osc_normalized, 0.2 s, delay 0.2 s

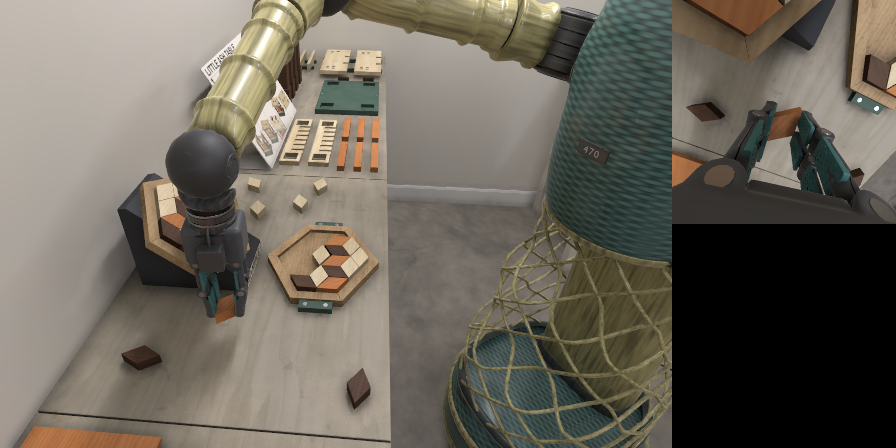R 854 -50 88, 1 0 -100, -94 35 -1, 30. Base. Camera 900 472 584, -33 -74 -58, -92 40 0

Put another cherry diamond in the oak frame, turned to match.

[-0.198, -0.117, 0.001, -0.002, 0.004, -0.201, 0.63, 0.000, 0.000, 0.000]
